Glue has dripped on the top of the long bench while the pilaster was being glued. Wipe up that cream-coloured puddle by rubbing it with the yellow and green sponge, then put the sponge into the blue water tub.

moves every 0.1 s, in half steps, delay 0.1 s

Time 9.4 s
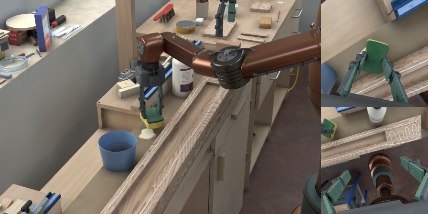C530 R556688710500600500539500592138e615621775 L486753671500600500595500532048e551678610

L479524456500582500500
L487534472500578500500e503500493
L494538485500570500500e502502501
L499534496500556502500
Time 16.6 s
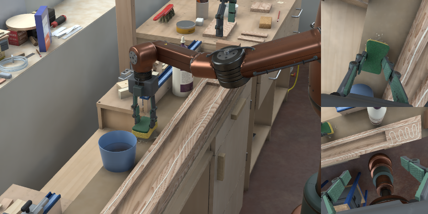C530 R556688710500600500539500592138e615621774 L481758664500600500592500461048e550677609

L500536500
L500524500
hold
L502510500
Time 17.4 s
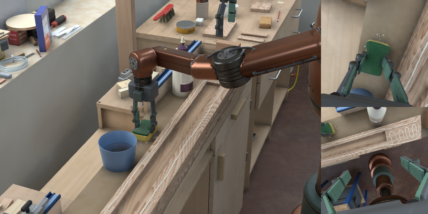C530 R557688710500600500539500592138e615621775 L481763664500600500592500461048e551678612

hold
hold
hold
hold
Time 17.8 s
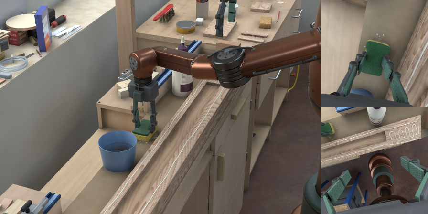C530 R557688710500600500539500592138e615621775 L481763664500600500592500461048e551678612

hold
hold
hold
hold
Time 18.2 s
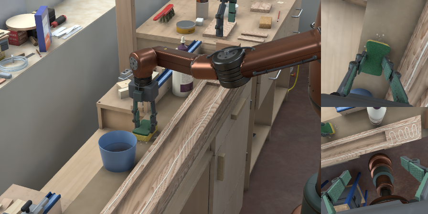C530 R557688710500600500539500592138e615621775 L481763664500600500592500461048e551678612

hold
hold
hold
hold
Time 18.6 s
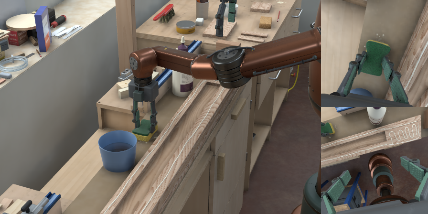C530 R557688710500600500539500592138e615621775 L481763664500600500592500461048e551678612

hold
hold
hold
hold
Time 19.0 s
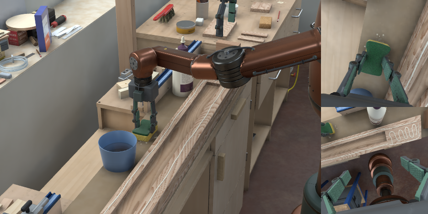C530 R557688710500600500539500592138e615621775 L481763664500600500592500461048e551678612

hold
hold
hold
hold
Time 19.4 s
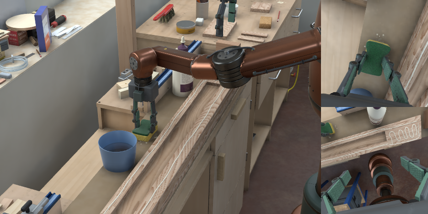C530 R557688710500600500539500592138e615621775 L481763664500600500592500461048e551678612

hold
hold
hold
hold
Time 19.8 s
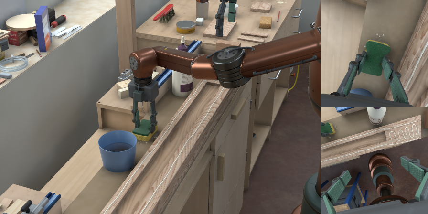C530 R557688710500600500539500592138e615621775 L481763664500600500592500461048e551678612

hold
hold
hold
hold
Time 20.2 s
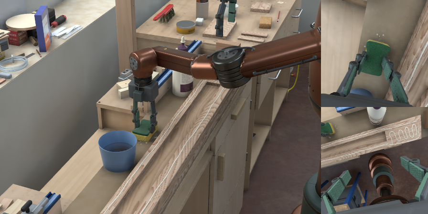C530 R557688710500600500539500592138e615621775 L481763664500600500592500461048e551678612

hold
L492506475
L482506451
L476506434
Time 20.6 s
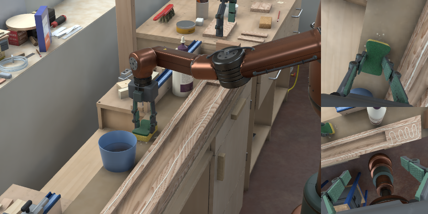C530 R557688710500600500539500592138e615621775 L480763662500600501592500461048e551678610

L477506436
L494506475
L513506522
L534506568
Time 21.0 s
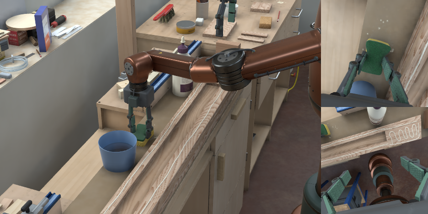C530 R556688710500600500539500592138e615621775 L477763656500600501592500461048e551678607

L545506594
L549506602
L540506583
L518506533
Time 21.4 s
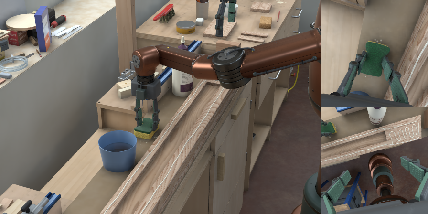C530 R556688710500600500539500592138e615621774 L484763669500600500592500462048e551679613

L495506479
L475506430e494494458
L464506402
L461506394
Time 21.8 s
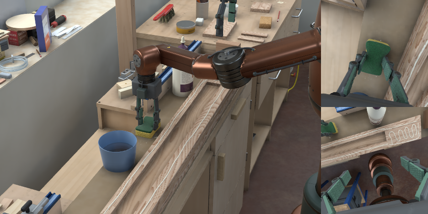C530 R557688710500600500539500592138e615621775 L483763667500600500592500461048e551679613

L469506411
L489506463
L512506516
L532506566
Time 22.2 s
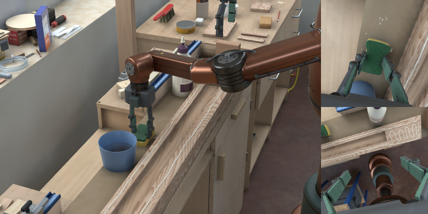C530 R556688710500600500539500592138e615621775 L478763655500600501592500461048e551678605

L545506594
L549504602
L541504585
L518504533
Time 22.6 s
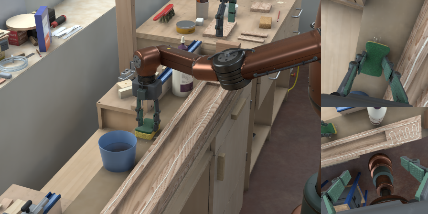C530 R556688710500600500539500592138e614621774 L484763669500600500592500462048e551679611

L495506479e496496484
L475506428
L464506400
L461506394
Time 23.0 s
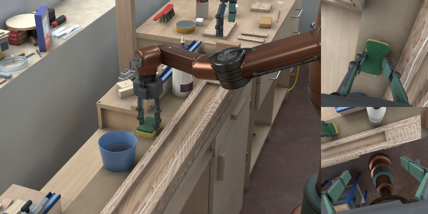C530 R557688710500600500539500592138e615621775 L484763666500600500592500461048e551679611

L467506413
L489506463
L512506518
L534506564
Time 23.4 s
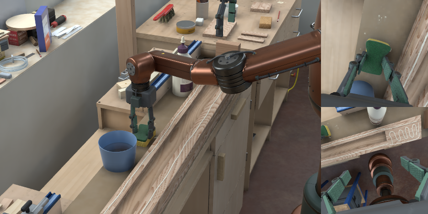C530 R556688710500600500539500592138e615621775 L479763655500600501592500461048e551678604

R500500502 L545506594
L549506602
L540504583
R500500502 L520504532
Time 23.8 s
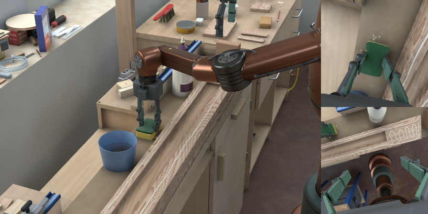C530 R556688710500600500539500592138e615621775 L486763670500600500592500462048e552680611

L495506479e499496486
L475506428e496492458
L462506400e496492448
L461506396e498494447
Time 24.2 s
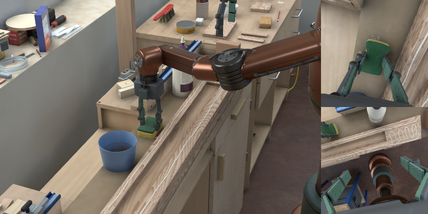C530 R557688710500600500539500592138e615621775 L485763666500600500592500461048e551679610

L466504409
L479490439
L490470465
L497438486496500501500
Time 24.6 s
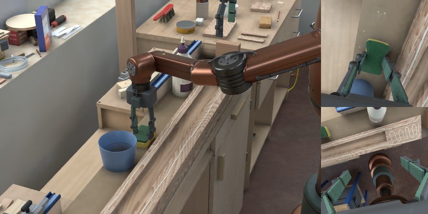C530 R556688710500600500539500592138e615621775 L479762652500600501592500461048e551678601

L497408497
L497386495494500501500
L492384485492500502500
L477398462491500504500
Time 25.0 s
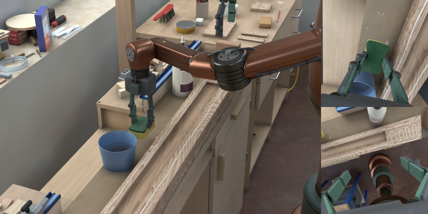C530 R556688710500600500539500592138e615621774 L479747651499600498592500461048e549672597

L460422435489500505500
L446454412488500503500
L440480401488500503500
L437496400490500502500e497482507
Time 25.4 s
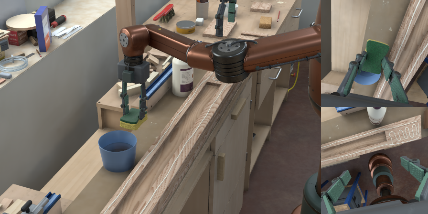C530 R556688710500600500539500592138e615621775 L470734637497600491592500461048e548663594

L441500405493500504500e494484510
L451498423495500503500
L466498442495500503500
L481498470
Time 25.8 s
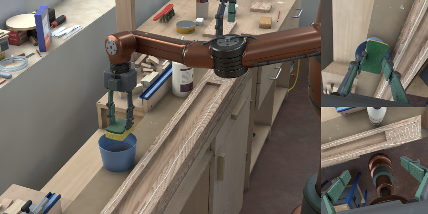C530 R556688710500600500539500592138e615621775 L461734623496599488592499462048e547661597

L491498488
hold
hold
hold
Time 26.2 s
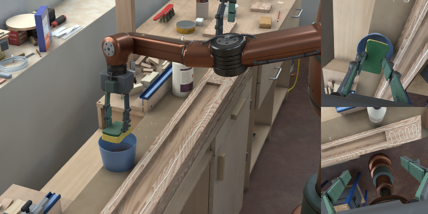C530 R556688710500600500539500592138e615621775 L460734621495599487592500461048e547661598

hold
hold
hold
hold
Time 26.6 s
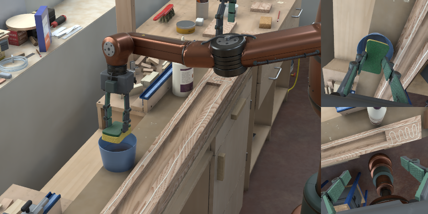C530 R556688710500600500539500592138e615621775 L460734621495599487592500461048e547661597

hold
hold
hold
hold
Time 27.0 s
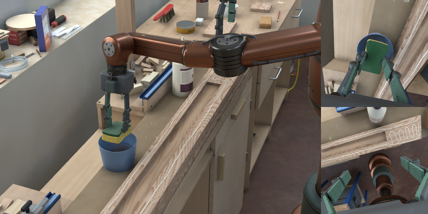C530 R556688710500600500539500592138e615621775 L460734621495599487592500461048e547661597

hold
hold
hold
hold
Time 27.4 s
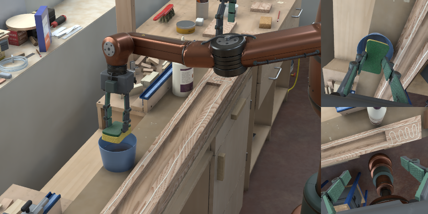C530 R556688710500600500539500592138e615621775 L460734621495599487592500461048e547661597

hold
hold
hold
hold
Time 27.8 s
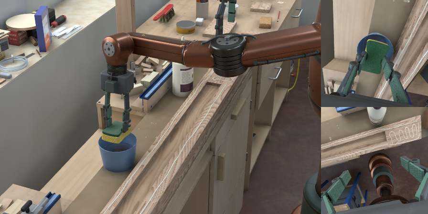C530 R556688710500600500539500592138e615621775 L460734621495599487592500461048e547661597

hold
hold
hold
hold
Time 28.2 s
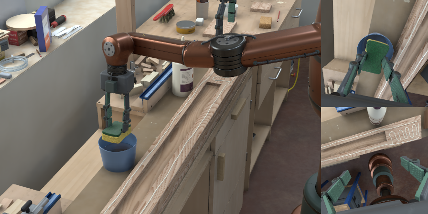C530 R556688710500600500539500592138e615621775 L460734621495599487592500461048e547661597

hold
hold
hold
hold
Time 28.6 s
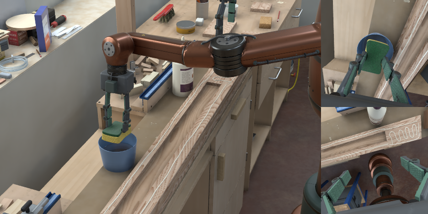C530 R556688710500600500539500592138e615621775 L460734621495599487592500461048e547661597

hold
hold
hold
hold
